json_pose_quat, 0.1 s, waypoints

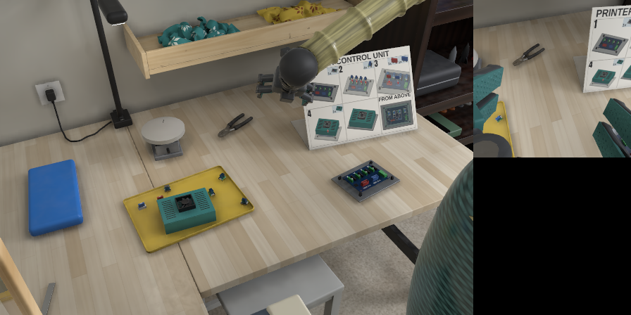R 713 -146 330, 56 -45 -70, -75 -64 -19, 112. Camera 22 687 958, 57 -54 -62, -70 -71 -4
{"arm": {"position": [0.713, -0.146, 0.330], "rotation": [0.080, 0.821, -0.418, 0.381], "gripper": 0.112}}

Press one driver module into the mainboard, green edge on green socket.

{"arm": {"position": [0.760, -0.057, 0.289], "rotation": [-0.055, 0.869, -0.443, 0.213]}}
